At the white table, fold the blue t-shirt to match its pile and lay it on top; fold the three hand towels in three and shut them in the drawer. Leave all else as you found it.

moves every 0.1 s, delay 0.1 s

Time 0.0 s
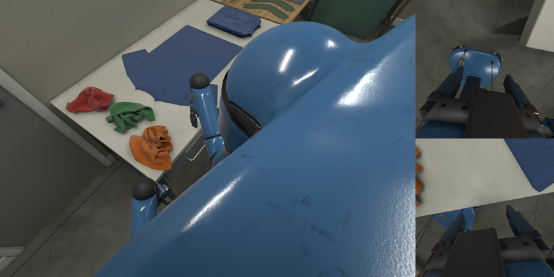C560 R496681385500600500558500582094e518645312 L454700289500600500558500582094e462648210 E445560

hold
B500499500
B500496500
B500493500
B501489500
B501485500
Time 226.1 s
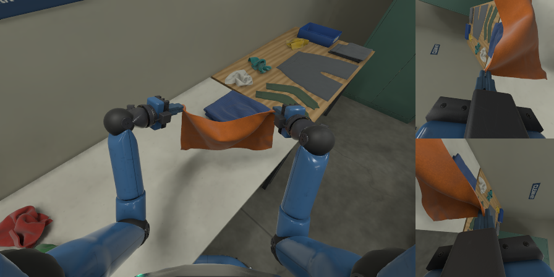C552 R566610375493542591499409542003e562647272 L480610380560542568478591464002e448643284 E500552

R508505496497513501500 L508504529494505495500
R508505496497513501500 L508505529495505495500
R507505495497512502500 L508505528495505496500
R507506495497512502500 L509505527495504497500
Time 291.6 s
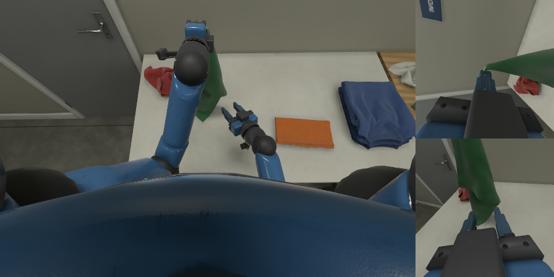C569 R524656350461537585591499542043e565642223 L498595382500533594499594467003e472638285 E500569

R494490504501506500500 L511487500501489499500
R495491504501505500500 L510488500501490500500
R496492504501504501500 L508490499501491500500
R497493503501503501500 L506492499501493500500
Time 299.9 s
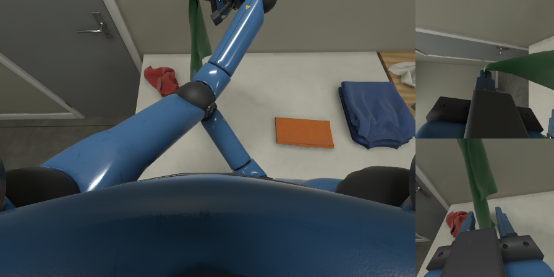C569 R498649386492531595600500508048e548645266 L490588411417523551520597488003e496598319 E500569

hold
hold
hold
hold
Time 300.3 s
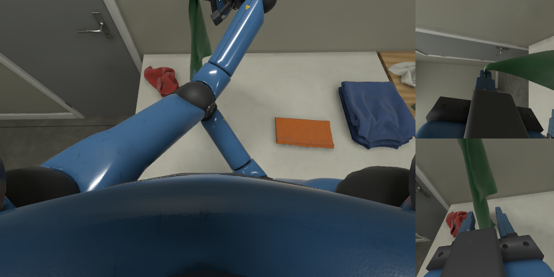C569 R498649386492531595600500508048e548645266 L490588411417523551520597488003e496598318 E500569

hold
hold
hold
hold
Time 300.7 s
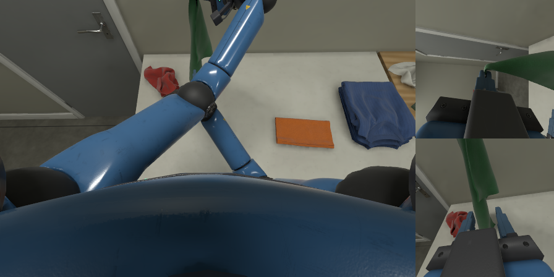C569 R498649386492531595600500508048e548645266 L490588411417523551520597488003e496598318 E500569

hold
hold
hold
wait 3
R499498502500502500500
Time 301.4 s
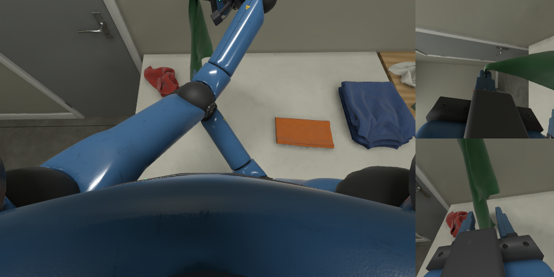C569 R498649386492531595600500508048e548645266 L490588411417523551520597488003e496598318 E500569

R497497505500504500496
R494496508500506500500
R494496511500508500493
R495497512500508500500
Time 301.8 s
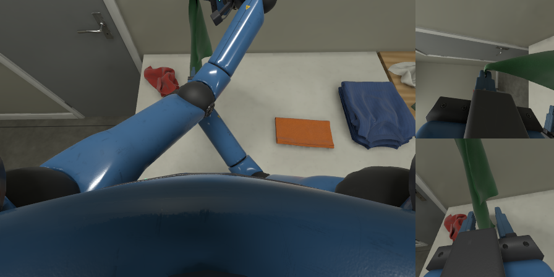C569 R496648390501531595600500499041e543644271 L490588411417523551520597488003e496598319 E500569

R495497512500506500496
R497498512500505500500
R499499512500505500500
R500500512500505501500
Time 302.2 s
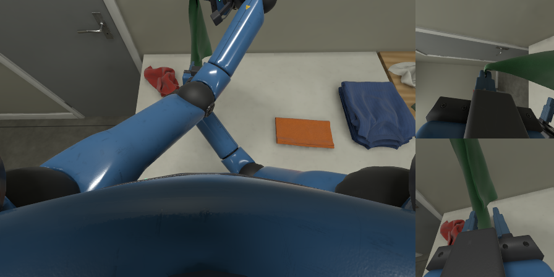C569 R495648395509531595600500490037e538641278 L490588411417523551520597488003e496598318 E500569

R501500512500504501500
R501501512500503500500
R501503512500503500497
R501504512500502500500
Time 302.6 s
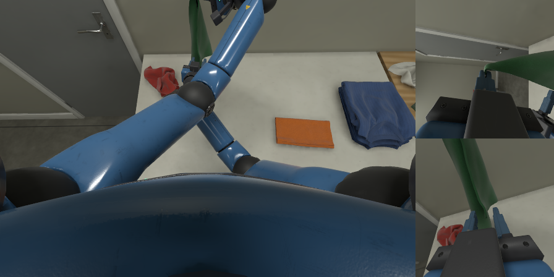C569 R495648401514531594599501485037e535639282 L490588411417523551520597488003e496598318 E500569

R501504510
R500502507500501500500
R500502505
hold
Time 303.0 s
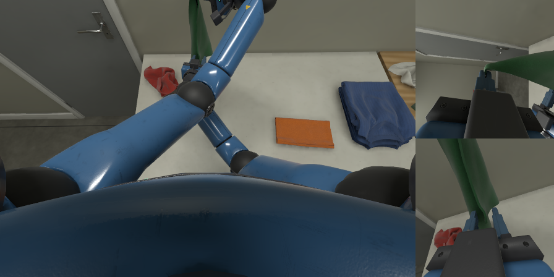C569 R495650405516531594599501483034e533637285 L490588411417523551520597488003e496598318 E500569

hold
hold
hold
hold
